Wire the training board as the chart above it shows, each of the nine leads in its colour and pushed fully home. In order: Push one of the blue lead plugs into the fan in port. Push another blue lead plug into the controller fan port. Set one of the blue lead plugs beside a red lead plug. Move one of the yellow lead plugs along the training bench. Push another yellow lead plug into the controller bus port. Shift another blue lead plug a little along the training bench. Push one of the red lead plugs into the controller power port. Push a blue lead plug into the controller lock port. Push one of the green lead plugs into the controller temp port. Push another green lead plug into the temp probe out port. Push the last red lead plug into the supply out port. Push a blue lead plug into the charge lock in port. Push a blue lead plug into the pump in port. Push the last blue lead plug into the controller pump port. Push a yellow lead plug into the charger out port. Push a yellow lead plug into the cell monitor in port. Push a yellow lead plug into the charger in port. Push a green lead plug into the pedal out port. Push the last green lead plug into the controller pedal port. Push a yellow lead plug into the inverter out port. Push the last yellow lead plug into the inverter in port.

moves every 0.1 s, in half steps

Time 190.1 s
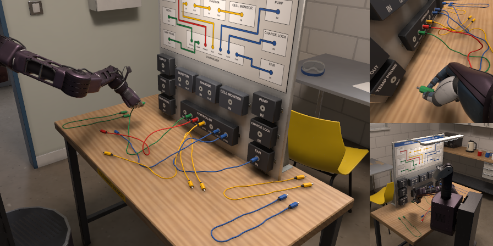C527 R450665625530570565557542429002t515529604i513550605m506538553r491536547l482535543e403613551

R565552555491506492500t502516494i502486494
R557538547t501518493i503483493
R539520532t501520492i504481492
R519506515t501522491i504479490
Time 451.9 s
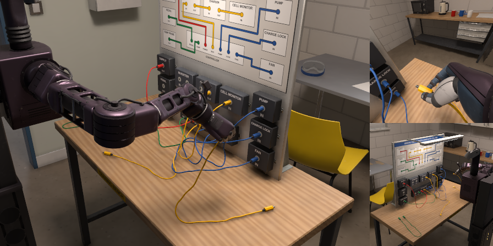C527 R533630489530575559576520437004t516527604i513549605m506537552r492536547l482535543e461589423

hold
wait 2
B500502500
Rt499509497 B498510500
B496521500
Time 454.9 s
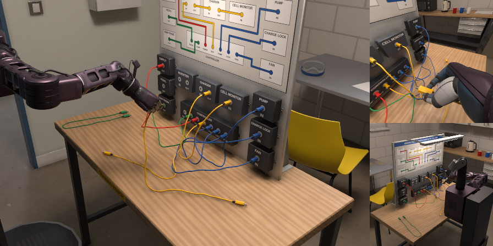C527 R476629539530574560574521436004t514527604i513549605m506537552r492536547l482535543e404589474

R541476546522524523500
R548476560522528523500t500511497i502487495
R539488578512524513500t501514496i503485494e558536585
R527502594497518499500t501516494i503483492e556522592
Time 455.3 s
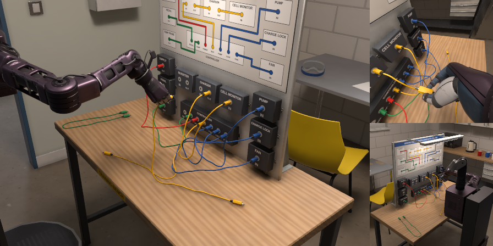C527 R485626550530571564559539429004t513527604i514548605m506537552r492536547l482535543e414597488

R514516598483510484500t502519493i503481491e548506588
R505522597474504479500t502516494i502484493e543484585
R503522577475500481500t503519493i503482492e533478571
R507516555483500486500t504516494i503484493e522486556
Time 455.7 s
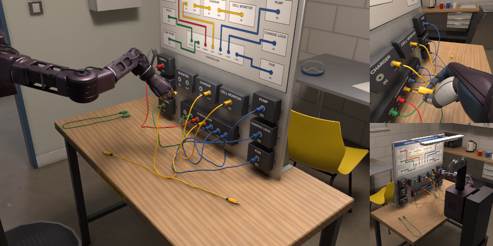C527 R487630568540575552559522423003t512527604i513547605m506537552r492536547l482535543e423596504

R505510528491500492500t503510497i502491497e509498529
Re504498511
hold
Rt503509497
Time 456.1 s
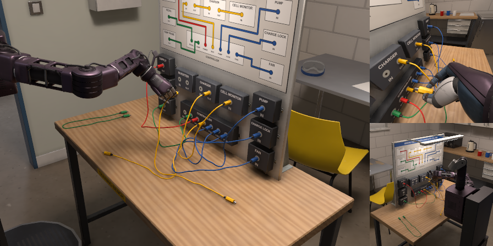C527 R488631572543575549560517422004t513527604i514548605m506537552r492536547l482535543e424595508

hold
hold
hold
R496500499
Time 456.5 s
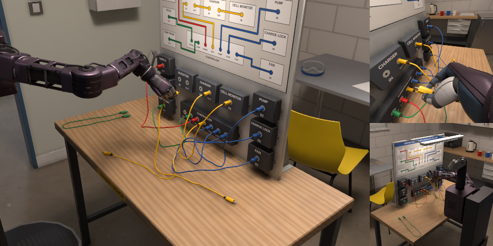C527 R488631572543575550560517422004t514526604i514548605m506537552r492536547l482535543e424595508

hold
hold
hold
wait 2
R509498481
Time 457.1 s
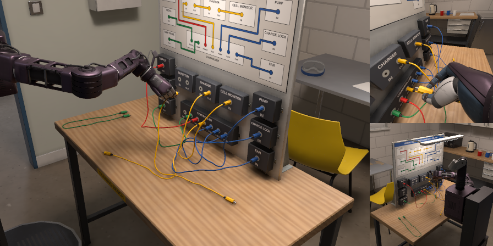C527 R488631571543575550560517422004t514526604i514548605m506537552r492536547l482535543e424595508

R520498462
R526498450
R523498453
R514498471
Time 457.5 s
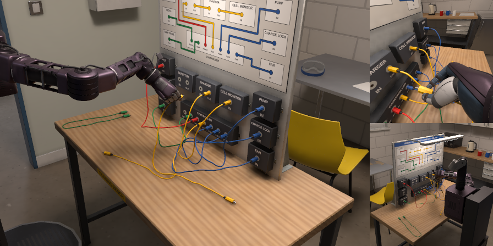C527 R493631562543575550560517422004t514526604i514548605m506537552r492536547l482535543e423595503

R505498488
hold
hold
hold
hold
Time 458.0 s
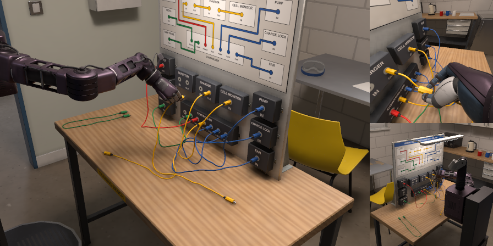C527 R494631562543575550560517422004t514526604i514548605m506537552r492536547l482535543e422595503

R512500526499502503500t502511497i501489496
R528500550
R535500565497502503500t502512497
R534498561497500503500t502514495i502486494
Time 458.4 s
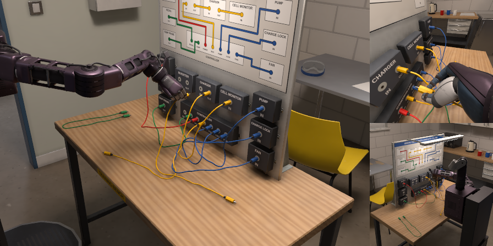C527 R499632571542577548559517421004t515527604i513548605m506537552r492536547l482535543e425595512

R531496551497500503500t502517494i503483493
R529496545497502503500t503520492i504481491e509492570
R525498540497502503500t502522491i504478489e506490567
R522496537497502503500t503524490i505476488
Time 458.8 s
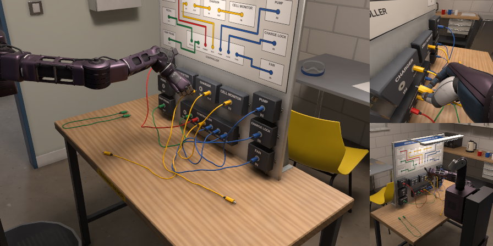C527 R505632579539579546558518420003t515527604i514548605m506537552r492536547l482535543e427594527

R520498531t502525489i505475487
R518498526499502503500
R514496519t502522491i504478489
R508496512t503524490i505476488
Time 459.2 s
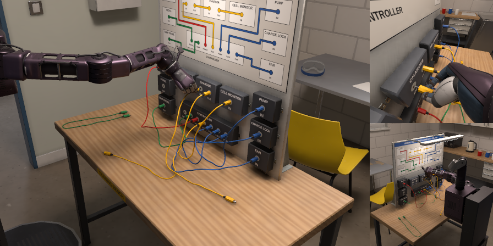C527 R509632584538580545557518420003t515527604i514548605m506537552r492536547l482535543e427594537

R504498507t502517494i503483492
R504498505499500498500t501510497i502489496
R504496507
R505496509t502513496i502487495
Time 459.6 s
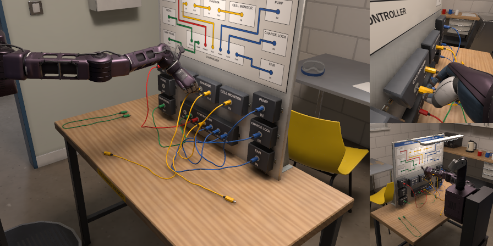C527 R510631585539580545557517420003t513527604i514548605m506537552r492536547l482535543e427593541

R504496513t503516494i502484493
R503496516t504518494i503482492
R503496516t505520492i504479490
R503496518t506523490i505477488
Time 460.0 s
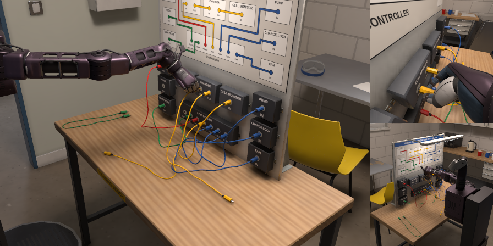C527 R511631586539581545557517419003t512528604i513548605m506537552r492536547l482535543e426593544

Rt506525489i506474486
hold
hold
hold
R500500506t503514495i503485494
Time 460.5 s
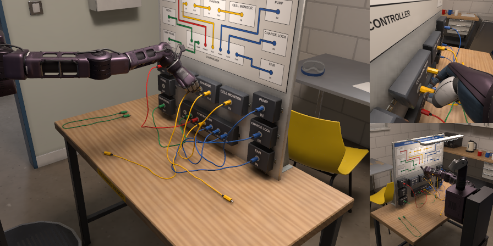C527 R511631586539581544556517419002t512528604i513549605m506537552r492536547l482535543e426593545

R498500501t500501500i500498500
R498502501t500498500i500502500
R496504499t500496500i499503500
R482504489t501494500i500506499m500500502r500500501l500500501
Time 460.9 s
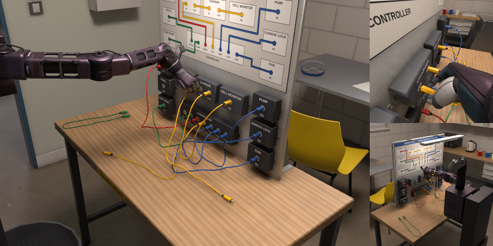C527 R511632586539580545557517420007t512525604i513552606m506537553r492536547l482535543e426593543

R468500478i500506499m500499504r500498503l500499503
R472498477t500498501i500504500m500499506r500498505l500499502
Rm500499506r500499503l501499504
R494498500m499500505r500500502l500500503
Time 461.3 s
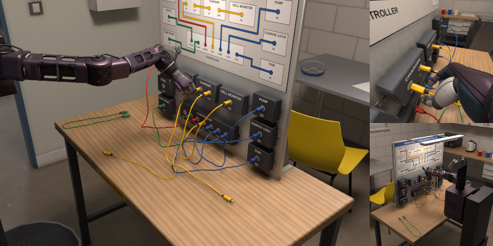C527 R507632582539580545557517420012t512522605i513558605m506536559r492534551l482533547e427594534

Ri500499500r500500502
Rl500500501
Rm500500501r500500502l500500501
Rt500506500i500495500m500500501r500500503l501499502
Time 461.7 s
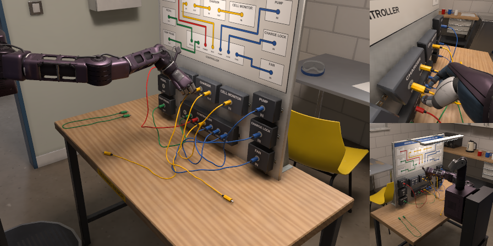C527 R507632583539580545557517420012t512522605i513557605m505536561r492534554l482534549e427594534

R496498501
R495498504t500506500i500495500
Rt500506500i500494500
Rt500505500i500494500
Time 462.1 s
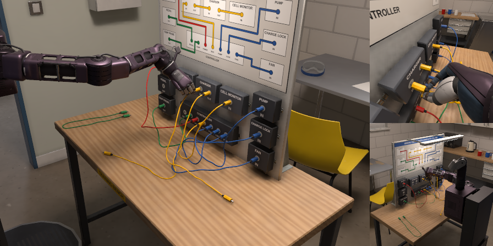C527 R506632583539580545557517420000t512530605i513550606m505536562r492534556l482533550e427594534

R496498501t500506500i501494500
Rt500506500
R501496502t501505498i501494498r500500499
R504496505t501514495i502484495m500500498r500500498l500500498
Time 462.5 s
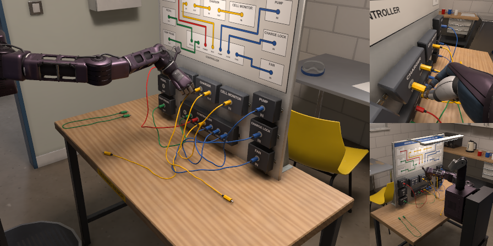C527 R506632583539580545557517420000t512532606i513548606m505536562r492534556l482533550e427594535

R507494508t503521491i504478491m500500497r500500497
R507496510i504478491l501500498
R507496515m500500497r500500498l501500498
R508498518r500500498
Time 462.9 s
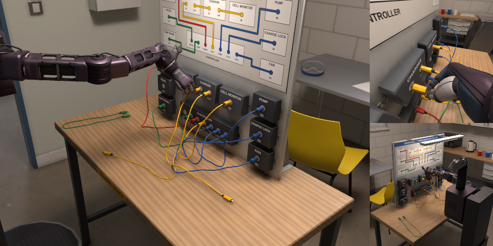C527 R508631583539581544556517419000t510534605i513547606m505536558r492534552l483533547e427594537

Rt505520492m500500497r500500498l500500498
Ri504478490r500500498l500500498
hold
Rm500500498r500500498l500500498
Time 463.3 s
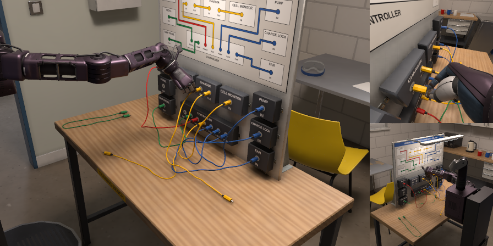C527 R508631583539581544556517419000t509535604i513548607m505536556r492534550l483533545e427594538

hold
hold
R504502520m500501498r499501498l500501499
hold
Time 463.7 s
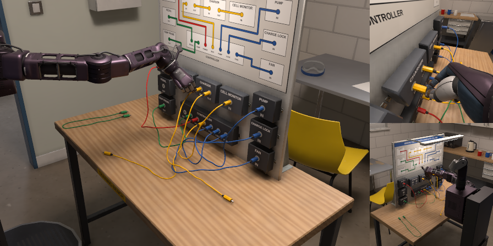C527 R508631584539581544556517419000t510535604i513548606m505537554r492534548l482533544e427594539

R502504514500498500500
R504504511
R504506513
R503508516
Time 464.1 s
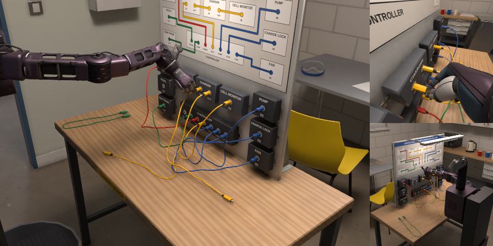C527 R508631584539581544556517419000t510535605i513548606m505538553r491535548l482534543e427594539

R503506516
R501504516
R503504516
R505504515
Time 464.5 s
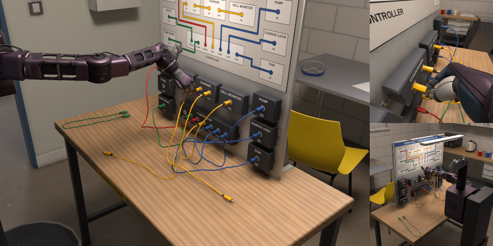C527 R508631584539581544556517419000t510535604i513548606m505538553r491535548l482534543e427594540

hold
hold
R501502510r500501500l500501500
R499500504t504513495i503484494m500500501r500501501l500500501
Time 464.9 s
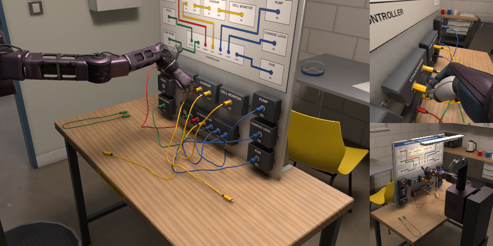C527 R508631584539581544556517419000t510534605i513548606m505538553r491535548l482534543e427594539

R499500503t503498499i501498498m500498503r500499505l500499503
R494498502t502487500i499509499m500499508r500499504l501499506
R477492488503498501500t502486500i499511499m500500505r500499506e503496457
R456486468508500504500t501488500i499511499m500500503l500500503e504484419
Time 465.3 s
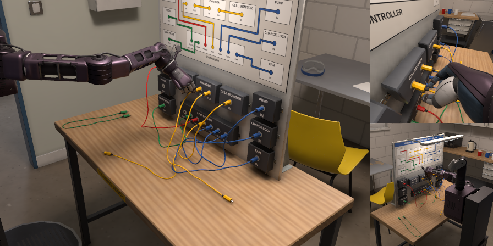C527 R506630583538580545557518420011t513523605i513556605m505537559r491534554l482533549e427594535

R432480444518500511500t500495500i499506500m500500502e499472383
R415484428527500519500i499501500m500500502l500500501e487476364
R406496427529498520500m500500502
R407514430526500517500i500498500
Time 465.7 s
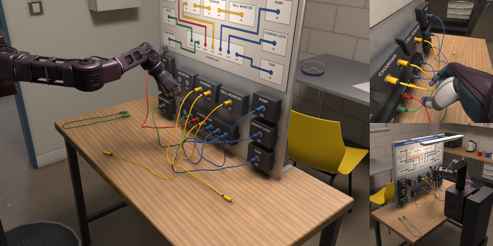C527 R490628570531575559554537424016t512520605i512560605m505536561r491534555l482533550e425590511

R414538439515500508500
R422562445504502499500
R429578453495502491500
R432584456490502488500
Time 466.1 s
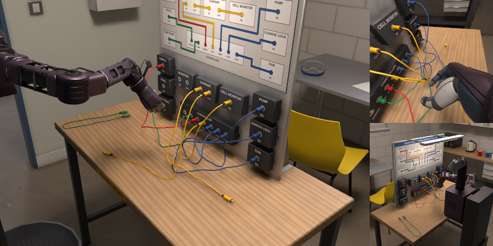C527 R475641560533573560554538424015t512520605i513559605m505536562r491534555l482533550e418593493

R434588458490502487500
R437586459490502487500
R443578463490502488500
R451564469491500490500
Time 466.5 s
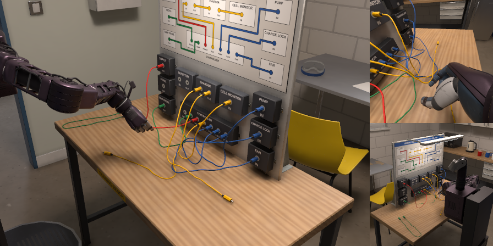C527 R464657551541574554555527421015t512520605i513559605m505536562r491534555l482533550e414598487

R469540482494500494500
R486516494
hold
hold
hold
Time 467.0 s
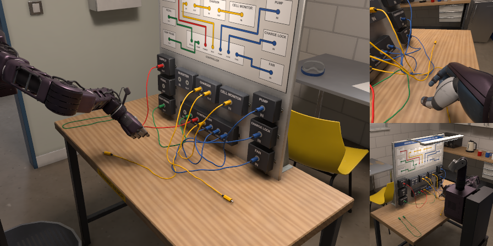C527 R461660550542574553556525421015t512520605i513559605m505536562r491534555l482533550e413599486

hold
hold
R501498502
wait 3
R498500501 B500502500
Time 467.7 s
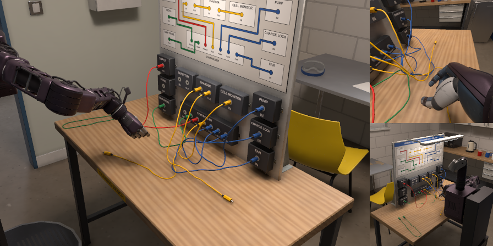C527 R462660550542574553556525421015t512520605i513559605m505536562r491534555l482533550e413599486

B501510501
B502521503
B503532505
B504541506
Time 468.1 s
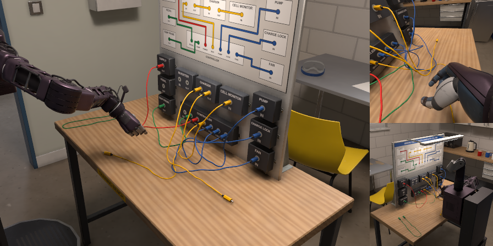C527 R458661557541574553557525421015t512520605i513559605m505536562r491534555l482533550e409599494

B505549507
B505556508
B505563509
B506566510
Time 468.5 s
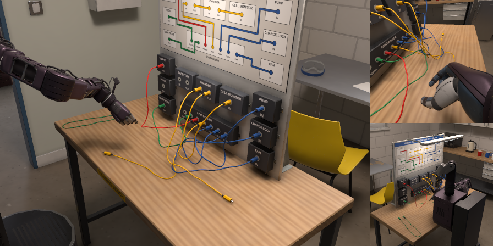C527 R445661581540574554558525423015t512520605i513559605m505536562r491534555l482533550e398599516

B506567510
B506567510
B506565509
B506561508
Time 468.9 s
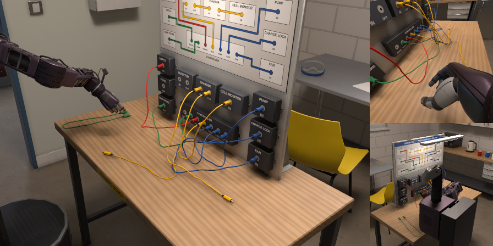C527 R428660610539574555561525424015t512520605i513559605m505536562r491534555l482533550e383599543

B505556508
B504549507
B503539506
B503529504
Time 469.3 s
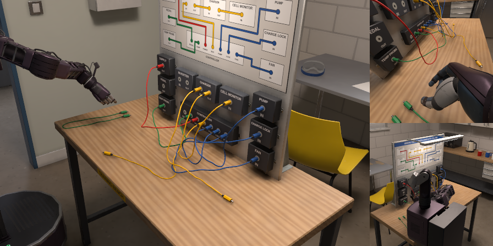C527 R415660630538574556562525426015t512520605i513559605m505536562r491534555l482533550e372599562

B502519503
B501509501
hold
hold
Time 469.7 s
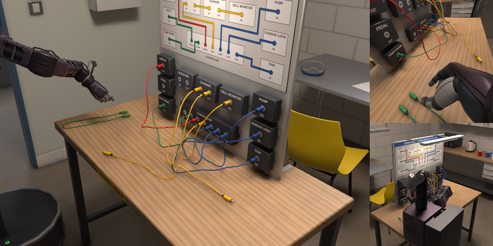C527 R412661635537574556563525426015t512520605i513559605m505536562r491534555l482533550e369599567

hold
hold
hold
R499498503
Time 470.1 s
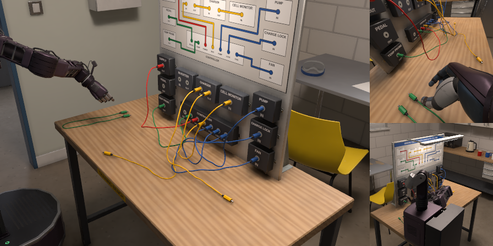C527 R412660635537574556563525426015t512520605i513559605m505536562r491534555l482533550e369599567

hold
hold
hold
R502520508495500497500
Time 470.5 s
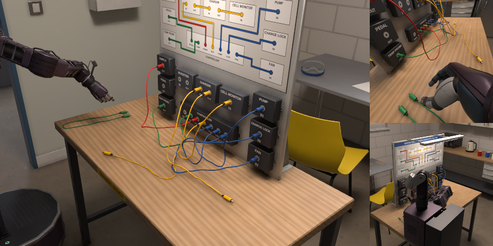C527 R412660635537574556563525426015t512520605i513559605m505536562r491534555l482533550e369599567

R509544514491500492500
R512570519486502490500
R515580522483502486500e508564552
R512572519486502488500e502562547
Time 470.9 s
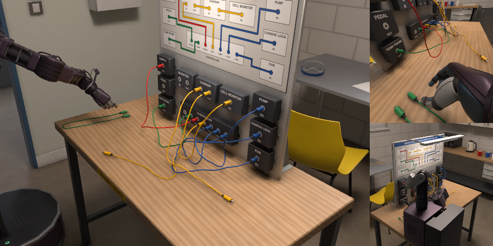C527 R415672638542576550563515424015t512520605i513559605m505536562r491534555l482533550e371607575

R507556515489500491500e499550536
R502530508
R499512503497500497500
hold
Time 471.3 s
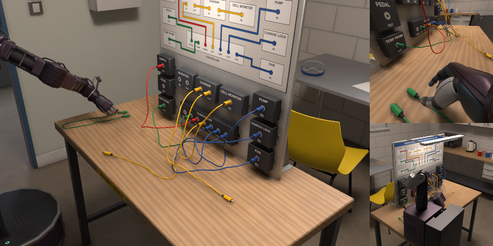C527 R417680639545576546564508424015t512520605i513559605m505536562r491534555l482533550e371614580

hold
hold
R514506512497502499500
R529516525492502496500
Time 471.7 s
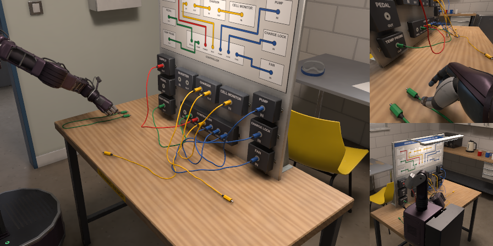C527 R417680640546576545564507423015t512520605i513559605m505536562r491534555l482533550e371615581

R539528536492502494500
R540536536491500492500
R529538527
R515534514497500497500e490532528
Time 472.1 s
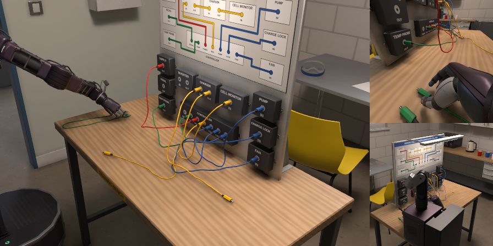C527 R425687646549577541563501423015t512520605i513559605m505536562r491534555l482533550e372621591

R504520505e491520511
Re495512504
R498500501
hold
